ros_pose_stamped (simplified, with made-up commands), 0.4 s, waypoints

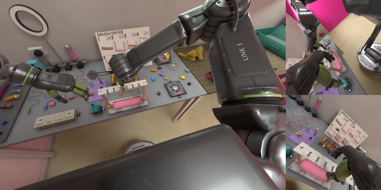R 443 -2 228, -1 1 -100, 100 0 -1, 54, tips 14 12 124, 24 81 126, 7 82 126, -10 40 66, -21 39 59. L 366 198 282, 1 0 -100, 4 100 0, 70, tips 15 -4 124, 24 -89 125, 7 -90 125, -10 -40 66, -22 -39 59. Base. Head -16 56. Camera 92 -17 625, 53 -15 -83, -27 -96 0
right_pose: {position: {x: 0.4430, y: -0.0018, z: 0.2281}, orientation: {x: -0.706, y: -0.708, z: 0.000, w: 0.006}}
right_gripper: {position: 0.0544}
right_thumb: {thumb_x: 0.0145, thumb_y: 0.0120, thumb_z: 0.1245}
right_index: {index_x: 0.0239, index_y: 0.0811, index_z: 0.1255}
right_middle: {middle_x: 0.0067, middle_y: 0.0816, middle_z: 0.1255}
right_ring: {ring_x: -0.0103, ring_y: 0.0398, ring_z: 0.0660}
right_little: {little_x: -0.0213, little_y: 0.0392, little_z: 0.0592}
left_pose: {position: {x: 0.3661, y: 0.1983, z: 0.2816}, orientation: {x: 0.021, y: 1.000, z: 0.000, w: 0.003}}
left_gripper: {position: 0.0702}
left_thumb: {thumb_x: 0.0150, thumb_y: -0.0043, thumb_z: 0.1241}
left_index: {index_x: 0.0239, index_y: -0.0894, index_z: 0.1253}
left_middle: {middle_x: 0.0066, middle_y: -0.0895, middle_z: 0.1252}
left_ring: {ring_x: -0.0099, ring_y: -0.0399, ring_z: 0.0658}
left_little: {little_x: -0.0216, little_y: -0.0395, little_z: 0.0591}
base: {forward: 0.0000, left: 0.0000, turn_left: 0.000}
head: {pan: -0.272, tilt: 0.984}

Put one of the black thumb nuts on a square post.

right_pose: {position: {x: 0.4543, y: -0.0692, z: 0.2564}, orientation: {x: -0.679, y: -0.733, z: 0.008, w: 0.047}}
right_thumb: {thumb_x: 0.0145, thumb_y: 0.0121, thumb_z: 0.1245}
right_index: {index_x: 0.0238, index_y: 0.0813, index_z: 0.1255}
right_middle: {middle_x: 0.0066, middle_y: 0.0821, middle_z: 0.1254}
right_ring: {ring_x: -0.0104, ring_y: 0.0398, ring_z: 0.0660}
right_little: {little_x: -0.0211, little_y: 0.0392, little_z: 0.0593}
left_pose: {position: {x: 0.3658, y: 0.1971, z: 0.2817}, orientation: {x: 0.021, y: 1.000, z: 0.000, w: 0.003}}
left_gripper: {position: 0.0703}
left_thumb: {thumb_x: 0.0150, thumb_y: -0.0046, thumb_z: 0.1241}
left_index: {index_x: 0.0239, index_y: -0.0900, index_z: 0.1253}
left_middle: {middle_x: 0.0065, middle_y: -0.0901, middle_z: 0.1253}
left_ring: {ring_x: -0.0099, ring_y: -0.0398, ring_z: 0.0658}
left_little: {little_x: -0.0217, little_y: -0.0396, little_z: 0.0591}
base: {forward: 0.0000, left: 0.0002, turn_left: 0.000}
